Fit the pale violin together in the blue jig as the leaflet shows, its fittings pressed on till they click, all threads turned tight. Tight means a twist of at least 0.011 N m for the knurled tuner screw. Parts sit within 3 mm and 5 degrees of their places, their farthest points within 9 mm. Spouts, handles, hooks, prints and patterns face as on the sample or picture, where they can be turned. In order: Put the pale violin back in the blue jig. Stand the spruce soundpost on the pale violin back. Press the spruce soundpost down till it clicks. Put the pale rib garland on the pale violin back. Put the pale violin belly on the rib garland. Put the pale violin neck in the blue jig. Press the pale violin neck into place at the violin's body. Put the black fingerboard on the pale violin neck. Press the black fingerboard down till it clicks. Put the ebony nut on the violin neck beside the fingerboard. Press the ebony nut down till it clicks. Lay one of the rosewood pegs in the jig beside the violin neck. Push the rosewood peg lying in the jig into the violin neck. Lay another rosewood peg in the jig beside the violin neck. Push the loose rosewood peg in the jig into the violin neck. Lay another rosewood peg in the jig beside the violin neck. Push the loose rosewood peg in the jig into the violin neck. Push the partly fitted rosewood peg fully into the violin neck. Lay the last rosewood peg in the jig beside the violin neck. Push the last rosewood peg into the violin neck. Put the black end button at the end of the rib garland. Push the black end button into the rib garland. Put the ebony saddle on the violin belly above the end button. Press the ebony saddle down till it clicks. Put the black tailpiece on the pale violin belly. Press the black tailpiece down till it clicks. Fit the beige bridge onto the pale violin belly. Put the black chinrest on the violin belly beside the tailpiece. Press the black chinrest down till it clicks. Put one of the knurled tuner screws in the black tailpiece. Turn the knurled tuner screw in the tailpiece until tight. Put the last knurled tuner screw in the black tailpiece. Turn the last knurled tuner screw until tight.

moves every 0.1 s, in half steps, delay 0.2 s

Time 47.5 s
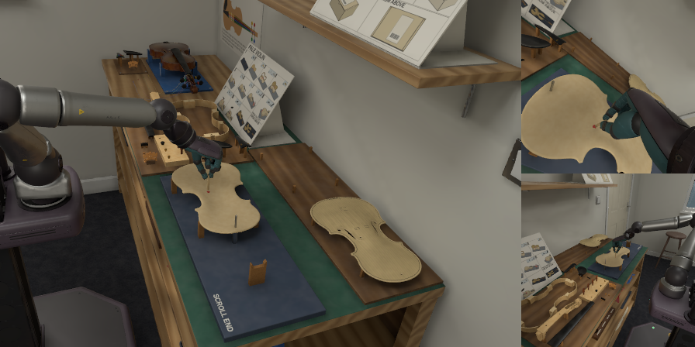C531 R475668517506600504592493538000t516539625i516555626m506545565r490542558l478540553e377597452

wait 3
R500500500
R500502500
R500504500
R500506500
hold
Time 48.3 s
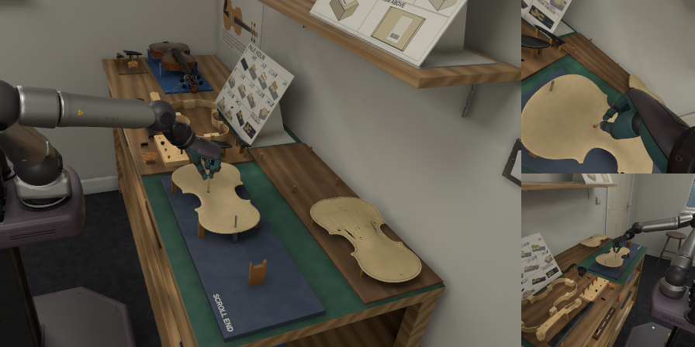C531 R475668517506600504592492538000t516539625i516555626m506545565r490542558l478540553e377597452

hold
hold
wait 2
Rt500504499i501496499
Rt501500500i500499500
Rt500498500i500502500
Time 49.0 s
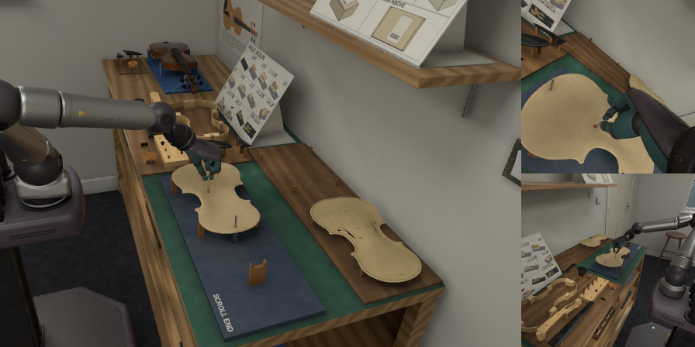C531 R475669517506600504592492538000t516539625i516555626m506545565r490542558l478540553e378597452

Rt500496500i499504500
Rt500490500i499510499m500500502r500500502l500500502
Rt499492500i499508499r500499504l501498503
Rt500496499i500504499m500498505l501498503
Rt500500499r500500503l501499503
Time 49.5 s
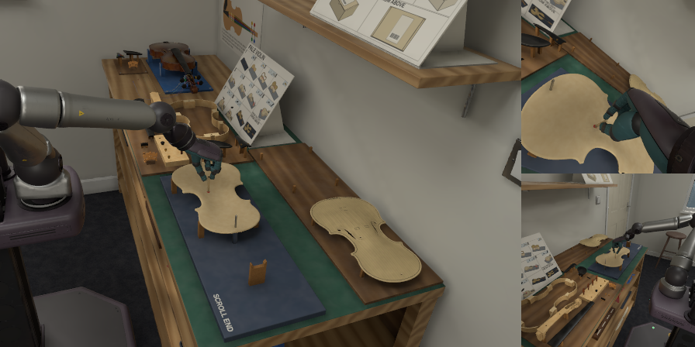C531 R475669517506600504592492538007t516532625i515562626m506545566r490542559l478540554e378597452

Ri500499500m500499504r500501503
Rr500500502l500500502
Rm500500502r500500502
Rm500500502l500500502
R498492499r500500502
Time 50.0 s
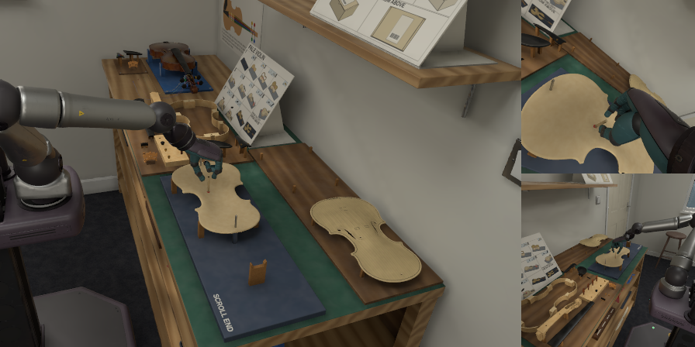C531 R475669517506600504592492538008t516530624i515564626m507543572r490541564l479539558e378597452

R497482497m500501502r500499501
R497470497r500499501
R496466499
R496470499
R497480500
hold
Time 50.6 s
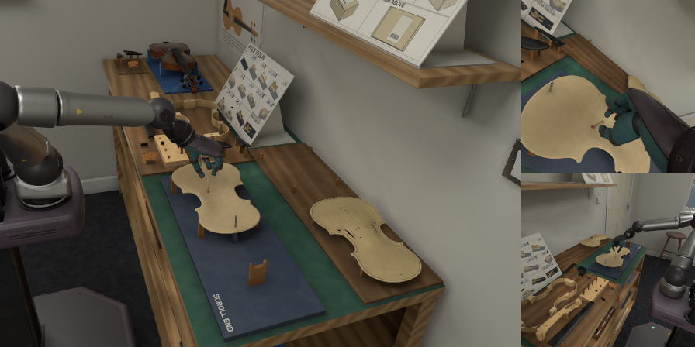C531 R475665516507600504592492538008t516530624i515564626m507543574r490540566l479539560e376597451

hold
hold
hold
Rt504501500i500503500m500500501
Rt526512498i499522501m499501514r500499505l500500501
Rt545531485i501553492m496530546r498509535l500500514
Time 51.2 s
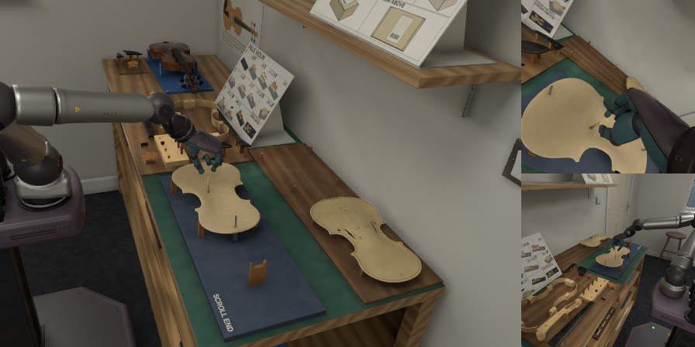C531 R475663516506600504592492538008t516531624i515564626m507544575r490540566l479539560e376597451

Rt544547469i507562481m495583542r494551553l492523540
Rt520555458i510550474m496600512r492596529l483566535
Rt495545464i509528480m502572484r493587499l479578509
Ri505512489m503528483r500547482l486556485
Rt490508496i501500500m502505495l495522485
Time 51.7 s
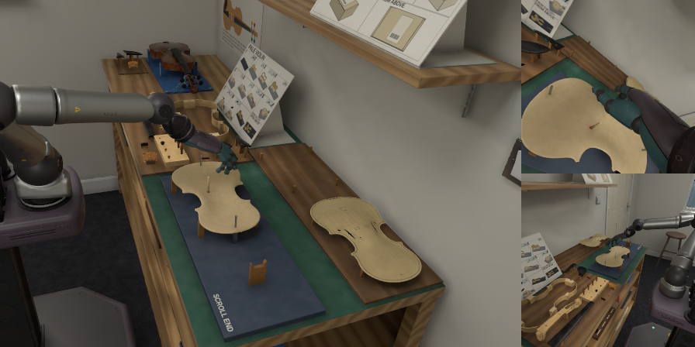C531 R475663516506600504592492538031t567594581i524638602m502642613r482626613l462598602e376597451

Rt498494505i494478518m500480512r501496503l498504496
Rt496480512i491448526m500433515r502456516l502484511
Rt486466511i493424518m501405482r505414496l513440512
Rt473457502i497439506m502425456r507416459l520424481
Rt471462494i500470498m501467458r505454447l515444460
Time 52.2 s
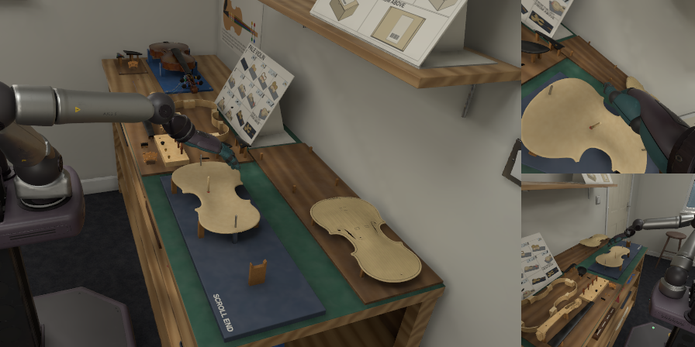C531 R475663516506600504592492538000t551584587i516584629m505576620r485587619l462594602e376597451

Ri500492498l510481464
Rt492490497
Rt496496498i500498500m501499498l501500495
R498498499503500497500m501499498
R497498497509500489500i501494498m500501496
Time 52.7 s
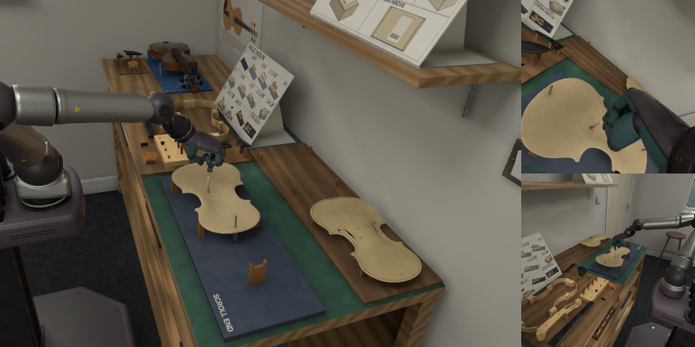C531 R475663516506600504592492538000t523546582i516554626m506543578r490541567l478538561e376597451

R497500495516498480500m500501497
R496502492523498472500i500499500
R498504493524498470500i500502501
R497510495520498475500i500502501
R496512499514498483500
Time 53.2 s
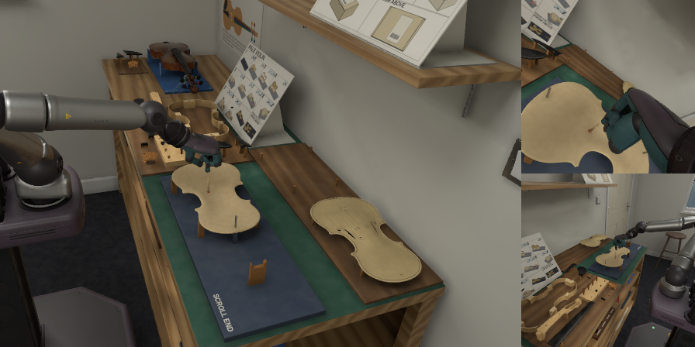C531 R475663516519597514590477538000t521544581i517547624m506544574r490541567l478538560e370600447

R497510500
R497504500504500495500
R500500500
hold
hold
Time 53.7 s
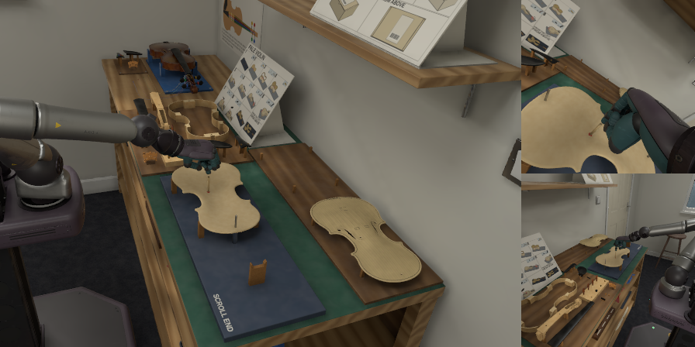C531 R475665516526594521587468536000t521544581i518548625m506544574r490541567l478538560e367600446

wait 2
R499508502
R499516502
R499520502
R499518502
R497516500
R498514499
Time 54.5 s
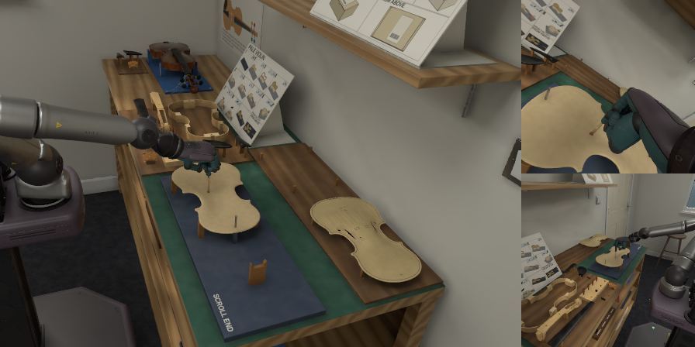C531 R475667516526594521587468536000t521544581i518548625m506544574r490541567l478538560e368599448

R498518499
R498520499
R500522500i499500500
R498526499
R498526499
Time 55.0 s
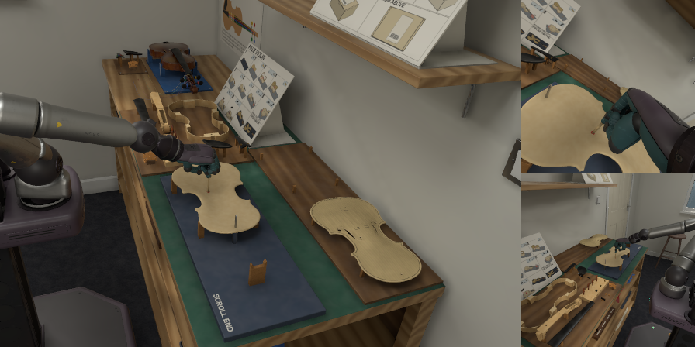C531 R475668516527594521587466536000t521544581i518548625m506544574r490541567l478538560e368598449

hold
R498526499
hold
hold
R498518499
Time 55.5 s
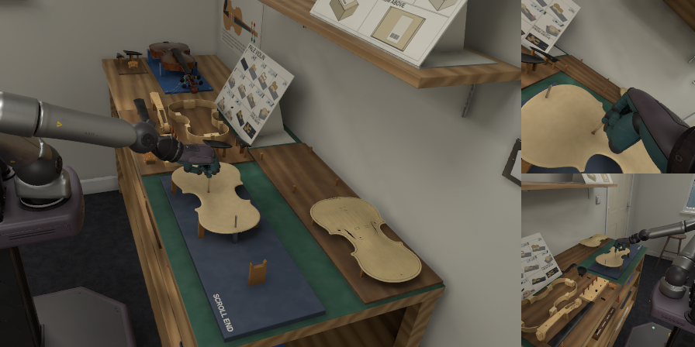C531 R475668516528594521587466536000t521544581i517549625m506544574r490541567l478538560e368598449

R498508499
R498498499i500498499e498510490
R500488500e496512486
R500478500e495514483
R500470500i500501500
